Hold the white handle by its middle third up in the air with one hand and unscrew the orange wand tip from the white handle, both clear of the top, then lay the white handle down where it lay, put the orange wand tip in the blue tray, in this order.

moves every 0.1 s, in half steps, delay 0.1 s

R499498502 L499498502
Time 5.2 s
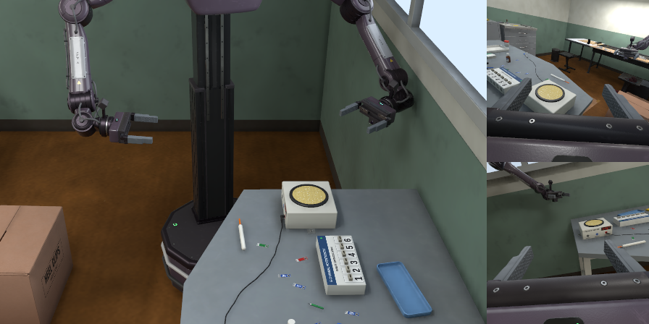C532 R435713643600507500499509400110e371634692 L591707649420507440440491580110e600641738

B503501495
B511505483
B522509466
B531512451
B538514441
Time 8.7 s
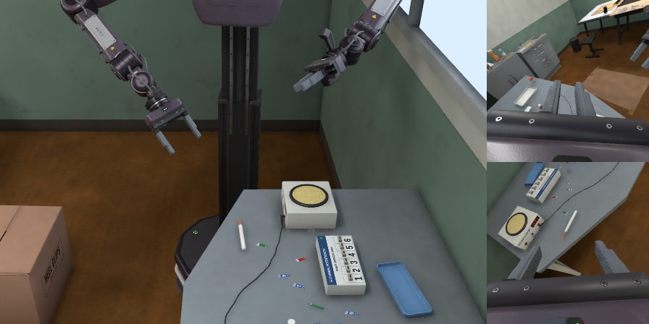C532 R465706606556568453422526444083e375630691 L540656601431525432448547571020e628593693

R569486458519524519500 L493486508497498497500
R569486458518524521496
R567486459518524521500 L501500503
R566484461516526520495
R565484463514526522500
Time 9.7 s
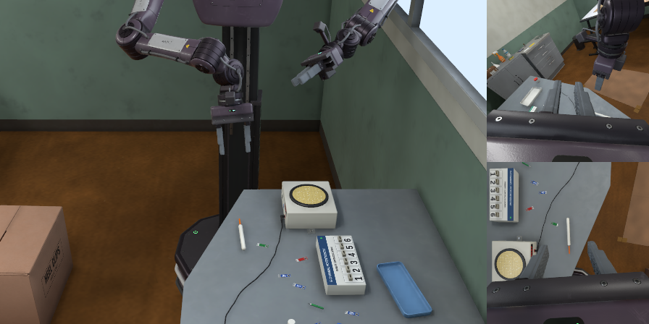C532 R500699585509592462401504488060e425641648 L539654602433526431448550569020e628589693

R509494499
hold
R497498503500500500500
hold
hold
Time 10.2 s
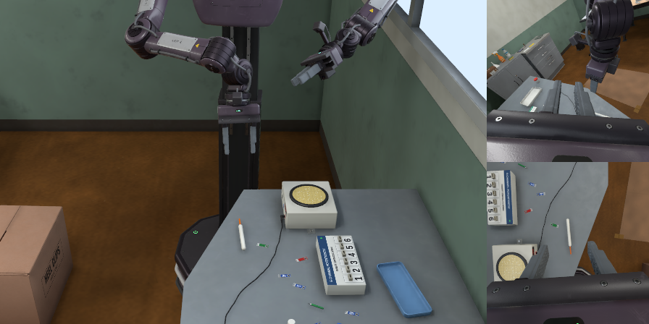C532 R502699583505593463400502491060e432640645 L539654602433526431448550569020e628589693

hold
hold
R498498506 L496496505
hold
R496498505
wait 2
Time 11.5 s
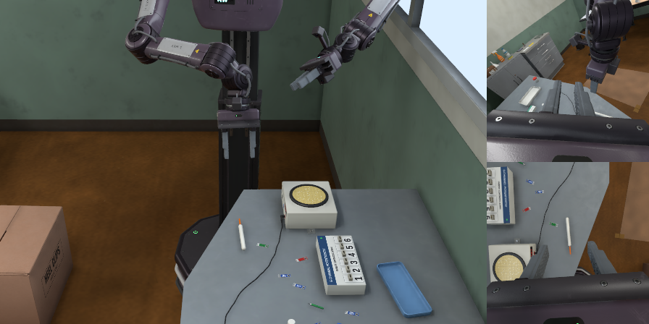C532 R502703584505593463400502491060e432643645 L539658603433526431448550569020e628593694

R499552504e502544501 L499552504e501558496
R499550504e502544501 L499550504e501554496
R497542501e503542499 L499542504e501548498
R497536501e503540499 L497538503e500546500
R497538503e503540499 L497538503e500546500
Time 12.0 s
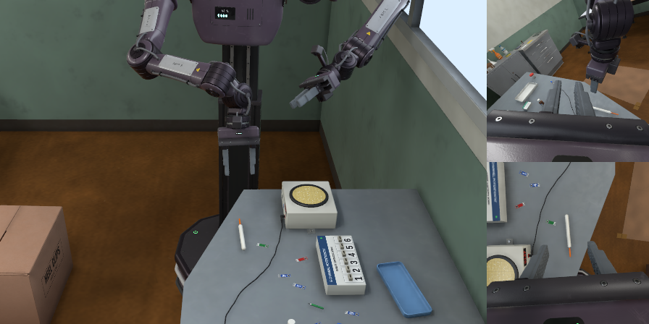C532 R502717584505593463400502491060e432656645 L539672603433526431448550569020e628606693

R499540504e503540499 L499540504e501546498
R499540504e503540499 L499540504e501546498
R499540502e503540499 L497540501e501546498
R497538501e503540499 L497538501e500546500
R497536503e503540499 L499538504e500546500
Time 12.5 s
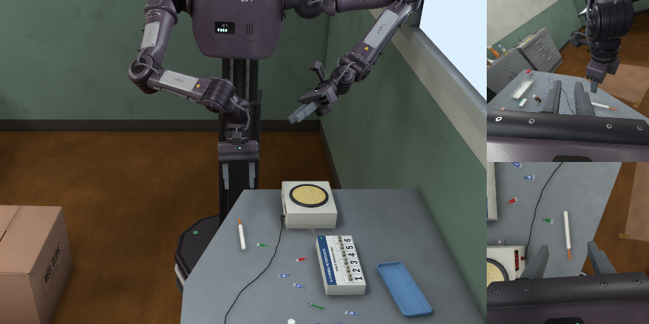C532 R502729584505593463400502491060e432667645 L539683602433526431448550569020e628618693

R499538504e503538499 L499538504e500546500
R499538504e503538499 L499536504e501544498
R499536502e503538497 L499536504e501542498
R499538502e503540499 L499540504e501546498
R497538501e503540499 L497540503e501546498
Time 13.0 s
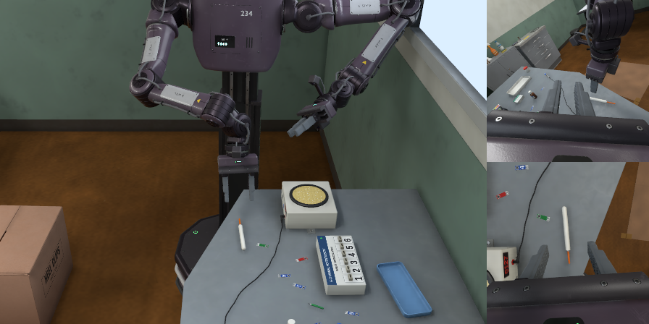C532 R502740584505593463400502491060e432678645 L539695603433526431448550569020e628629693

R497532501e503538497 L497530501e500540500
R497520503e504530495 L499520502e499528502
R501508503e503516497 L498510506
R508500503
hold
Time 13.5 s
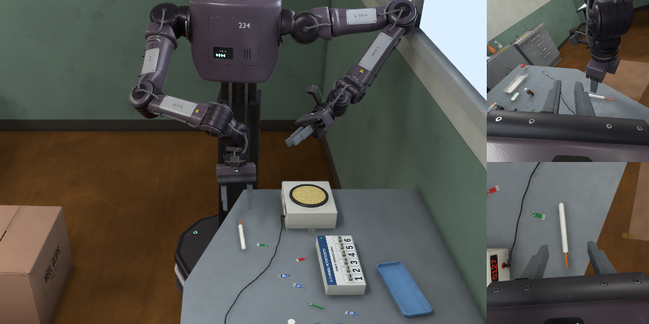C532 R501746584505593463400502491060e432687645 L538701603433526431449551569020e628636694

hold
hold
R508518494499500502468
R513538486
R517548480501498503500
R515548480
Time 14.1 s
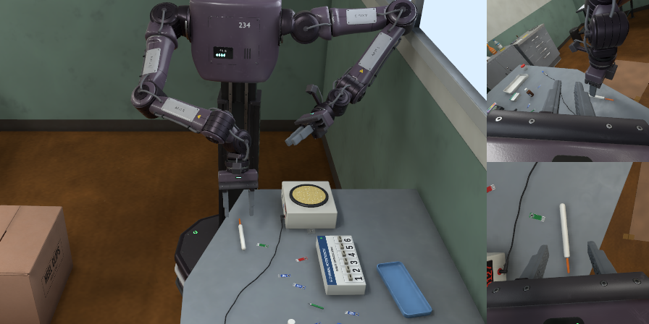C532 R502752581505593463400501491060e434688645 L538701603433526431448551569020e628636694

R513544481499500502500
R511538485497500501500
R510530489
R504526493
R504518495
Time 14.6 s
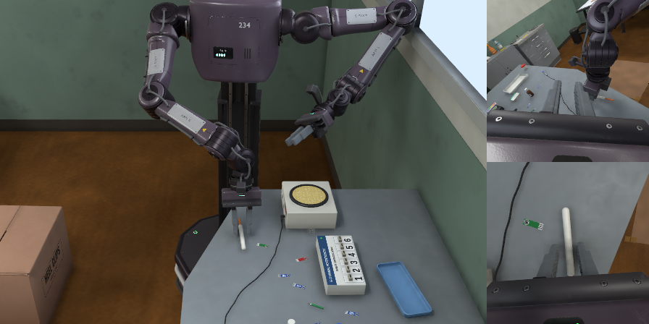C532 R504763576504593463401500490028e439688645 L538701603433526431448551569020e628636694

R505510497
R504504499
hold
R504504499500500500472
hold
hold
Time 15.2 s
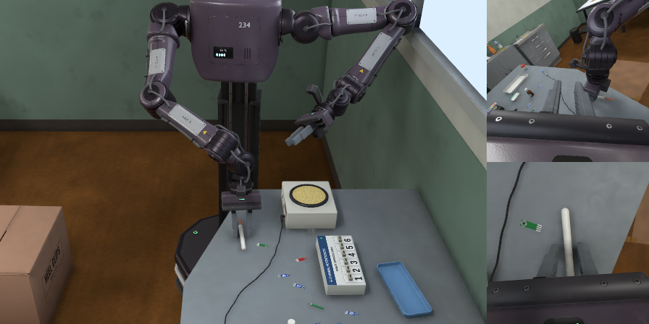C532 R504765576504593463400500490028e440688645 L538701603433526431449551569020e628636694

hold
hold
L506500502
hold
hold
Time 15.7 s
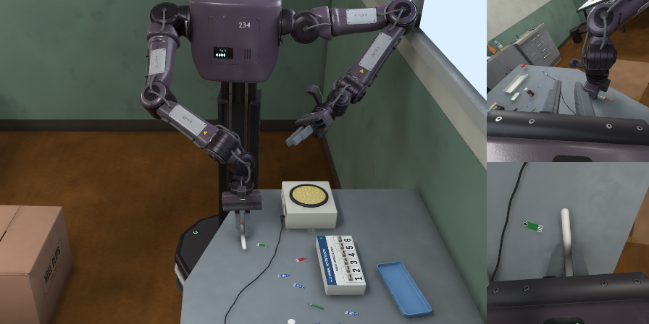C532 R505765575504593463401500490010e440688645 L538701603433526431449551569020e628636694

hold
hold
R500474506
R498444512
R500420513501506496500
R498414512503514492500
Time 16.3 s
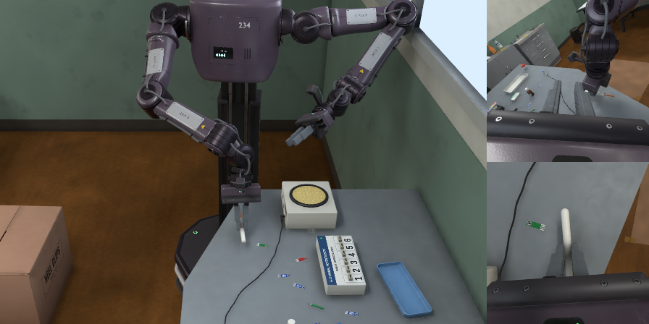C532 R504757577505593463400501490010e438687644 L538701603433526431449551569020e628636694

R498424506503522491500
R500442500504528489500
R501450498504530487500
R500452500503530486500
R502454501503530486500
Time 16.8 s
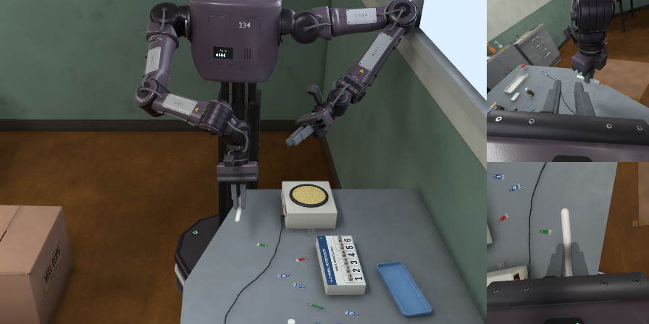C532 R502739577507593465402513514010e437685643 L538701603433526431449551569020e628636694

R503454499505530485500e494460479
R503454499505530485500e482430466
R498454499506532487500e479426470 L502502501
R498456499506532487500e484436478 L484506492
R500456500506530487500e487442483 L461510485
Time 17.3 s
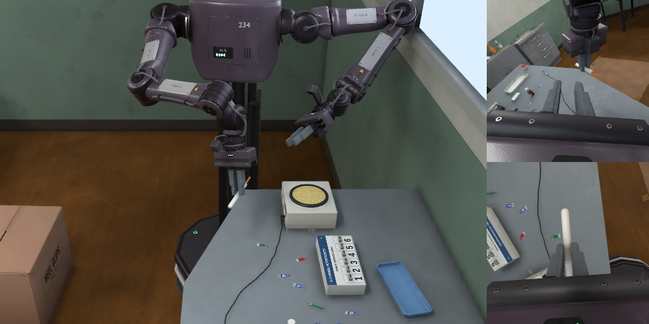C532 R501727577510594466413525543010e434673638 L538701602433526431449551569020e628636694

R509510503498492506500e505514504 L513502500500500500500
hold
R509512503499492504500
hold
hold
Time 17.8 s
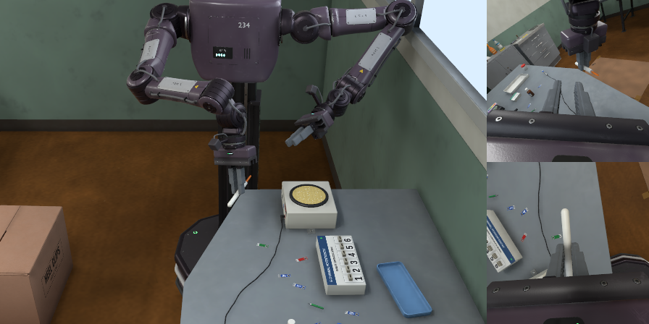C532 R501727576510593466413525543010e433672637 L538701602433526431449551569020e628637694

B501498500
B504489500
B509476500
B512467500
B511469500
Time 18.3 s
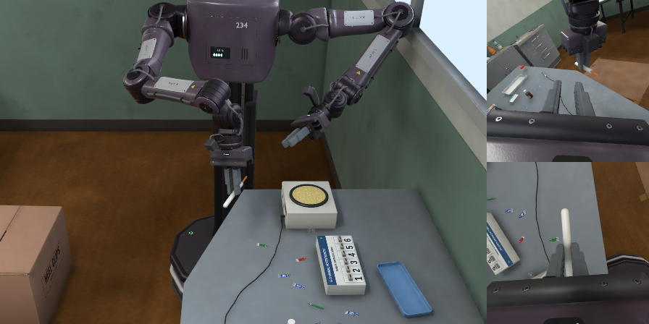C532 R497727575509594466413524542010e428672636 L534701601433526431448551569020e623637692

R487500502 B507481499
hold
L518500508
hold
hold
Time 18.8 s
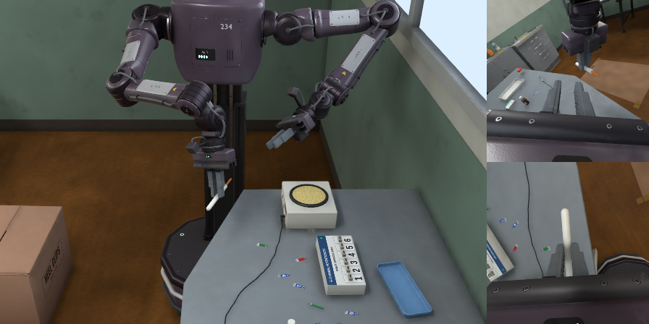C532 R488727573510594466413525543010e419672633 L525701598433526431449551569020e614636689

hold
hold
hold
hold
hold
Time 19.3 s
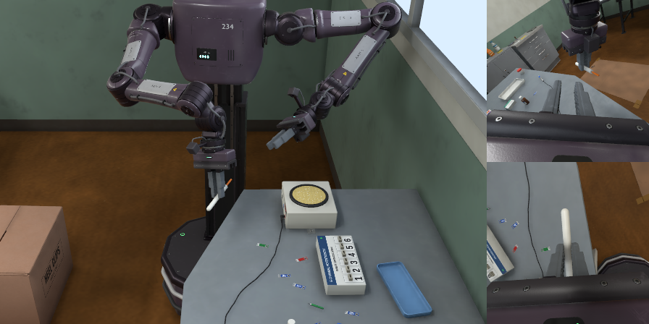C532 R488727572510594466413525543010e419672633 L524701598433526431449551569020e614637689

R501496503500502500500 L497500501
R502486501502510494500e504486495 L482504492
R506474500503520491500e506470489 L466510482
R510466497504526489500e509458486 L459514478
R513462498504528487500e511456487 L458516475
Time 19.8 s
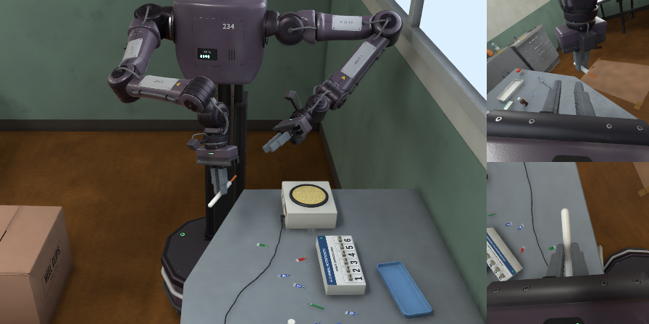C532 R490724572511594467419528552010e419669632 L520703595433526431449551569020e615643688

R515462501506526487500e512460489 L461514478
R512468502506524489500e513466492 L464512481
R508472501503520491500e508472494 L470512483
R506478500503516492500e508480496 L475510487
Re505486497 L485504495
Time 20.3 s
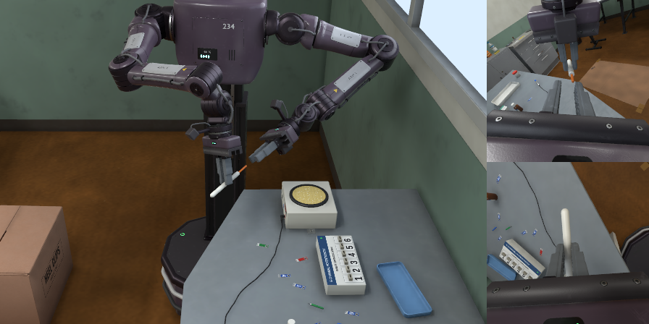C532 R493715571513594468436533570010e421659630 L511707588433526431449551569020e613661683

R499494502
hold
hold
L489502494495502496496
L480506483490502492500
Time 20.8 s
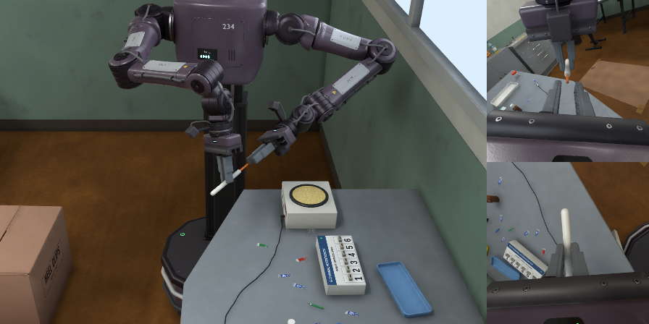C532 R494714571513594468438533571010e422657629 L510708588433526431449552569020e612664682

L477508480490504492500
L477506482490504492500
L480506485492502493500
L483504488493502496500
hold
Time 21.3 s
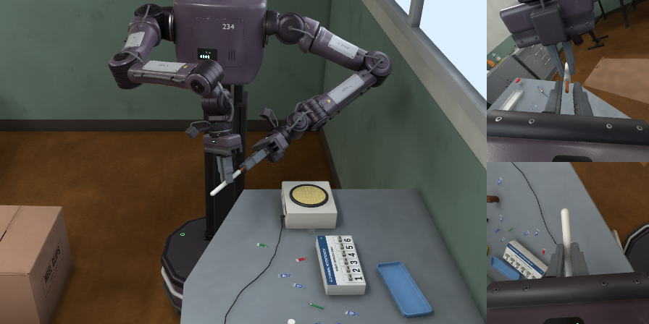C532 R494714571513594468438533571010e422657629 L504710582432525431455561565016e608673678

hold
hold
L497500501498500499484
L497500501
hold
hold
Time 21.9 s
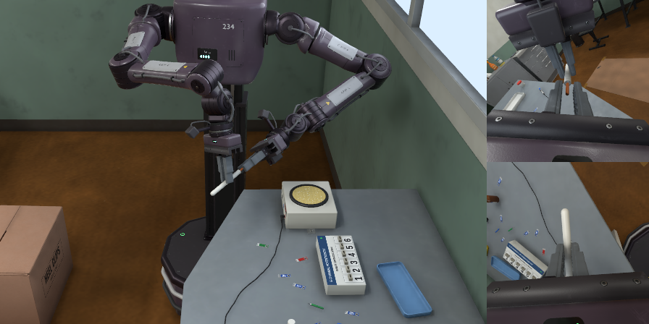C532 R494714571513594468438533571010e422657629 L504710581432524430456562564016e607675677

hold
hold
hold
R499498504501502498500
hold
hold
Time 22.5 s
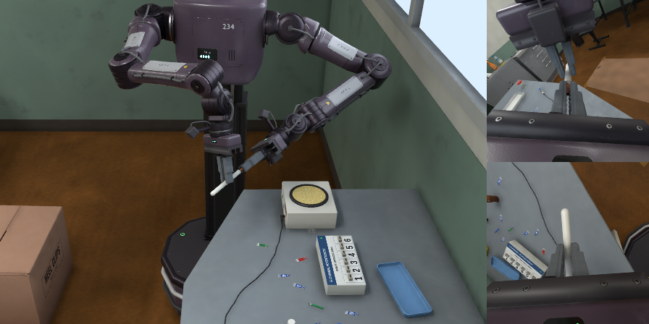C532 R494714571513594468438533572010e422657629 L504710581432524430455562564004e607675677

L499498504531490532500
R499498502 L499498504565478564500
R497498501 L497498501574474574500
L497498503574474574500
L499498504574474576500
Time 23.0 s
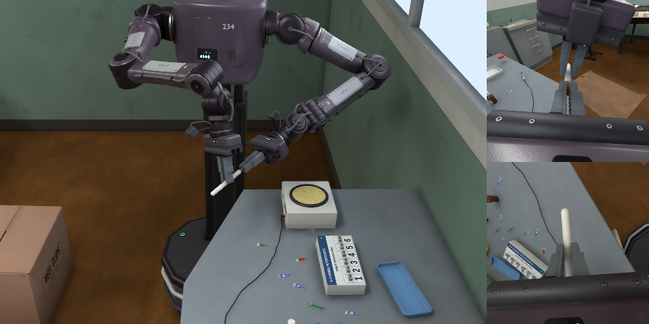C532 R494714571513594469439533572010e422657629 L504710581432524431431513572004e607676678

L499498504574474576500
L499498502574474574500
L499498502574474574500
L499500502574472574500
L499500502574472574500
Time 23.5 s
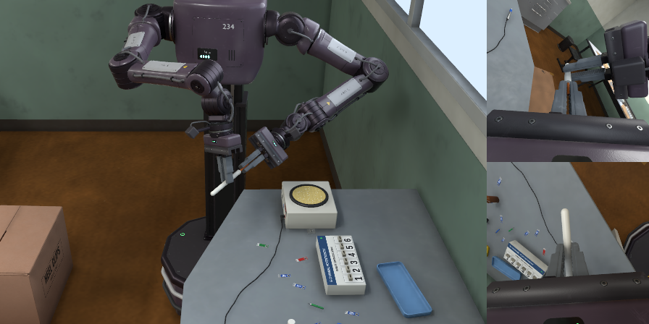C532 R494714571513594469439533572010e422657629 L504710581432524431443423529004e606679680

L499498502574474574500
L499498502574474574500
L499500502574472576500
L499500504574472576500
L499500504574474574500
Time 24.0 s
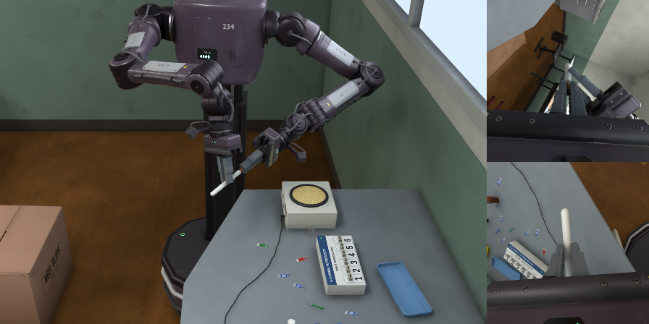C532 R494714571513594468439533572010e422657629 L503710581432524431512410458004e604685684

L499498502574474574500
L499500502574474574500
L499500502574474574500e484524511
L499500504574474574500
L499500504574474574500
